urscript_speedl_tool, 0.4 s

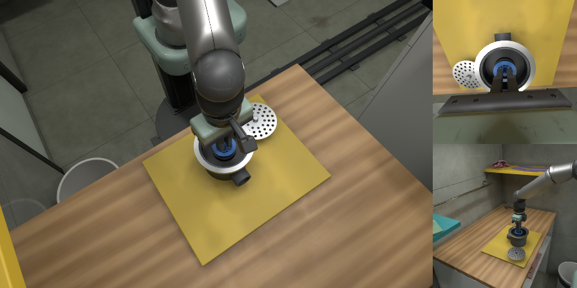R -15 564 275, 0 100 0, -83 0 -56, 9. Camera 675, -5 90 43, 100 6 0

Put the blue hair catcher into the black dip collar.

speedl(in_tool([0.000, 0.000, 0.032, 0.00, 0.00, 0.00]), a=5)
rq_move(255)
